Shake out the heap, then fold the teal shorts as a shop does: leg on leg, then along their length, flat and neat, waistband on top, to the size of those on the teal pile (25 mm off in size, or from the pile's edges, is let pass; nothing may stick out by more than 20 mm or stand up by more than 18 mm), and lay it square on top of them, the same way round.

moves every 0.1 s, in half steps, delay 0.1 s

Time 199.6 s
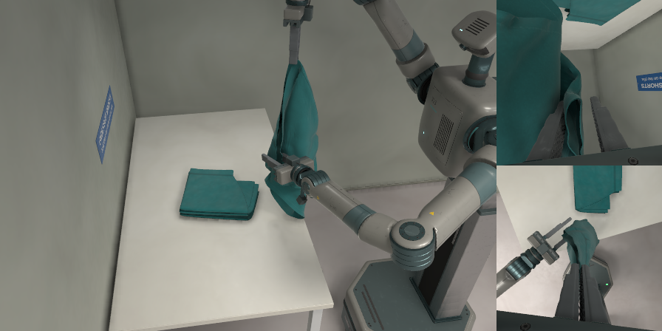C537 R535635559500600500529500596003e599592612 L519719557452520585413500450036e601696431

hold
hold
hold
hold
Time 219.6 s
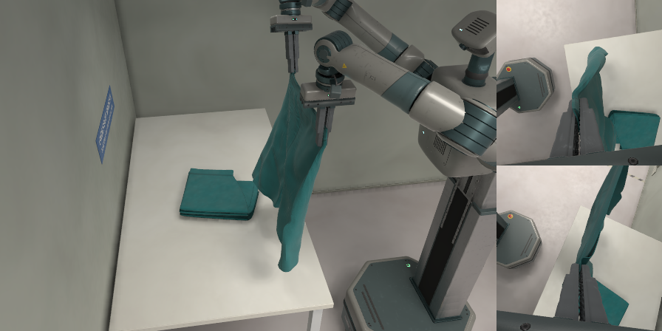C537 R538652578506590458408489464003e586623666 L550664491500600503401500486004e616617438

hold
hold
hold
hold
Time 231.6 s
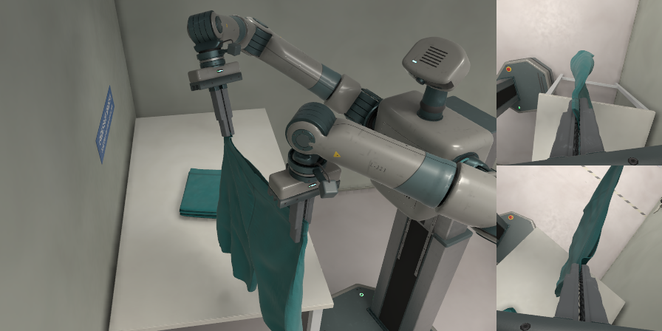C537 R488651484519590461423489437003e506623583 L526664406499600503410500456004e605617376

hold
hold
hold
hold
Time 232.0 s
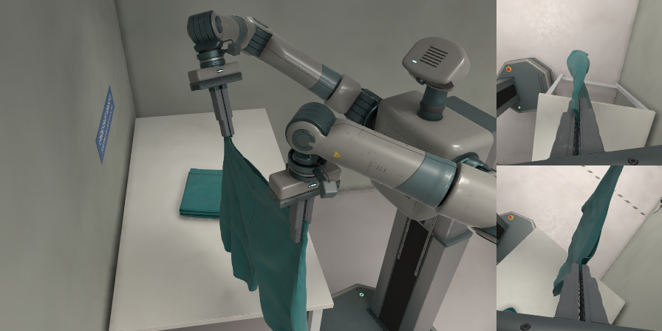C537 R488651484519590461423489437003e506623583 L526664406499600503410500456004e605617376

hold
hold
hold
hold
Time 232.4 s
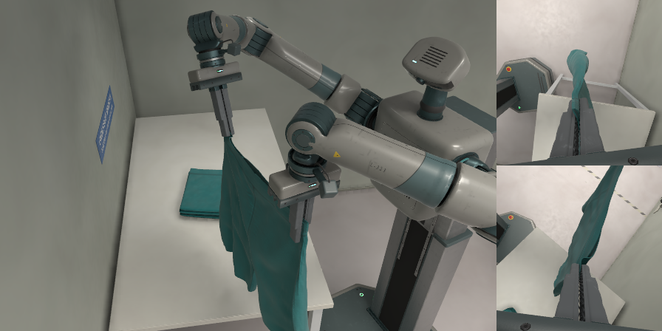C537 R488651484519590461423489437003e506623583 L526664406499600503410500456004e605617376

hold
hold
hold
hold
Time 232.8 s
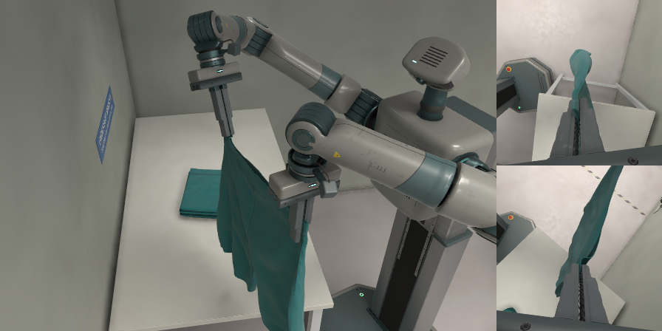C537 R488651484519590461423489437003e506623583 L526664406499600503410500456004e605617376

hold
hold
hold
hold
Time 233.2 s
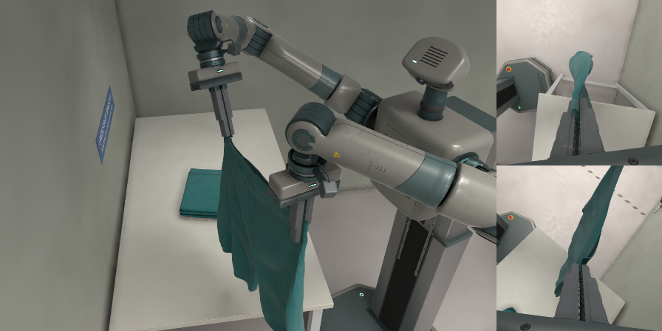C537 R488651484519590461423489437003e506623583 L526664406499600503410500456004e605617376

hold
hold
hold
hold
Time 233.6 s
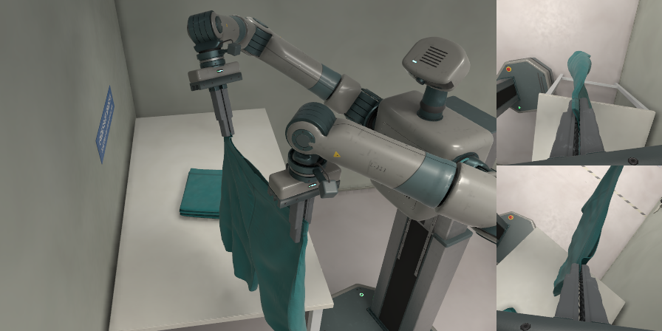C537 R488651484519590461423489437003e506623583 L526664406499600503410500456004e605617376

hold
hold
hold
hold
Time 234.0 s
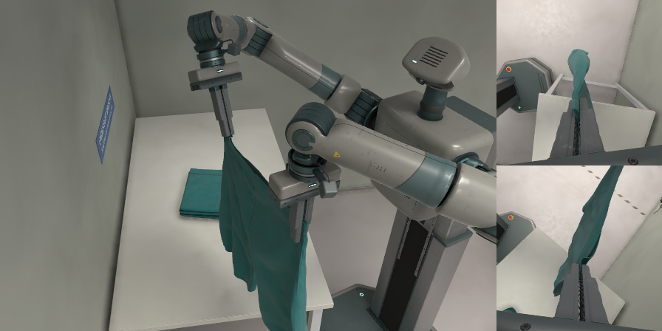C537 R488651484519590461423489437003e506623583 L526664406499600503410500456004e605617376

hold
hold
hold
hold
